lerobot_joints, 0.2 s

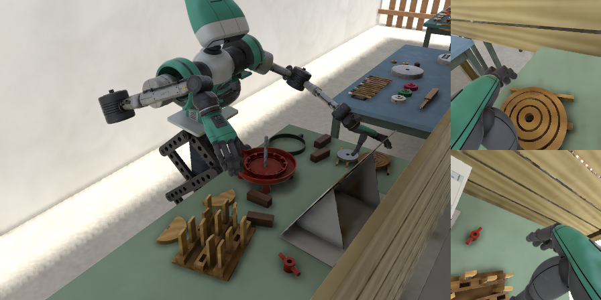R joints 5 95 26 106 78 -80 37, 483 -462 1106, 1 0 -100, 94 -34 1, 96, tips 15 -12 123, 21 106 124, 4 106 125, -13 107 122, -28 104 102. L joints 56 46 -59 86 21 -64 103, 656 286 811, 35 -22 -91, -63 -77 -5, 96, tips 15 36 106, 21 -130 107, 4 -131 108, -12 -131 104, -31 -125 83. Torso joints 232. Base. Camera 1064 -1177 1695, -54 66 -52, 78 62 -3
{"right_j1.pos": 4.7, "right_j2.pos": 94.5, "right_j3.pos": 25.5, "right_j4.pos": 105.7, "right_j5.pos": 78.4, "right_j6.pos": -80.0, "right_j7.pos": 36.7, "right_grip.pos": 100, "right_thumb_x.pos": 14.9, "right_thumb_y.pos": -12.0, "right_thumb_z.pos": 123.1, "right_index_x.pos": 21.1, "right_index_y.pos": 105.6, "right_index_z.pos": 124.2, "right_middle_x.pos": 3.9, "right_middle_y.pos": 106.3, "right_middle_z.pos": 125.3, "right_ring_x.pos": -12.5, "right_ring_y.pos": 106.7, "right_ring_z.pos": 121.6, "right_little_x.pos": -28.2, "right_little_y.pos": 104.4, "right_little_z.pos": 102.2, "left_j1.pos": 55.9, "left_j2.pos": 46.0, "left_j3.pos": -59.1, "left_j4.pos": 86.1, "left_j5.pos": 20.6, "left_j6.pos": -64.0, "left_j7.pos": 103.0, "left_grip.pos": 100, "left_thumb_x.pos": 15.2, "left_thumb_y.pos": 36.2, "left_thumb_z.pos": 106.3, "left_index_x.pos": 21.2, "left_index_y.pos": -129.5, "left_index_z.pos": 107.0, "left_middle_x.pos": 3.6, "left_middle_y.pos": -130.7, "left_middle_z.pos": 108.2, "left_ring_x.pos": -12.4, "left_ring_y.pos": -131.0, "left_ring_z.pos": 104.4, "left_little_x.pos": -30.7, "left_little_y.pos": -125.2, "left_little_z.pos": 83.1, "t1.pos": 231.8, "forward.pos": 0.0, "left.pos": 0.0, "turn_left.pos": 0.0}

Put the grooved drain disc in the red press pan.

{"right_j1.pos": 4.7, "right_j2.pos": 94.5, "right_j3.pos": 25.6, "right_j4.pos": 105.7, "right_j5.pos": 78.3, "right_j6.pos": -80.0, "right_j7.pos": 36.7, "right_grip.pos": 100, "right_thumb_x.pos": 14.9, "right_thumb_y.pos": -12.0, "right_thumb_z.pos": 123.1, "right_index_x.pos": 21.1, "right_index_y.pos": 105.6, "right_index_z.pos": 124.3, "right_middle_x.pos": 3.9, "right_middle_y.pos": 106.3, "right_middle_z.pos": 125.3, "right_ring_x.pos": -12.6, "right_ring_y.pos": 106.7, "right_ring_z.pos": 121.6, "right_little_x.pos": -28.2, "right_little_y.pos": 104.3, "right_little_z.pos": 102.2, "left_j1.pos": 56.0, "left_j2.pos": 44.3, "left_j3.pos": -59.0, "left_j4.pos": 82.3, "left_j5.pos": 18.3, "left_j6.pos": -63.1, "left_j7.pos": 104.6, "left_grip.pos": 100, "left_thumb_x.pos": 15.1, "left_thumb_y.pos": 36.5, "left_thumb_z.pos": 106.1, "left_index_x.pos": 21.1, "left_index_y.pos": -129.6, "left_index_z.pos": 107.0, "left_middle_x.pos": 3.7, "left_middle_y.pos": -130.9, "left_middle_z.pos": 108.2, "left_ring_x.pos": -12.3, "left_ring_y.pos": -130.4, "left_ring_z.pos": 104.2, "left_little_x.pos": -30.3, "left_little_y.pos": -125.2, "left_little_z.pos": 82.7, "t1.pos": 231.8, "forward.pos": -0.2, "left.pos": -0.2, "turn_left.pos": 0.0}
